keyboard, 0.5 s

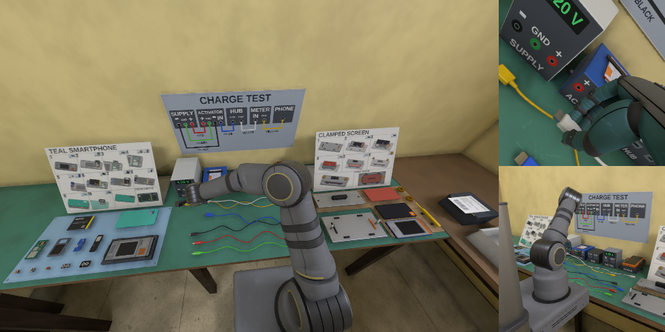R -190 624 426, 0 100 0, -6 0 100, 10, tips 14 28 105, 20 51 105, 4 50 105. Base. Head -6 44. Camera 690, 0 70 72, 100 0 0

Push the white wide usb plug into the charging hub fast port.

> d59 r22 s12 e20 x10
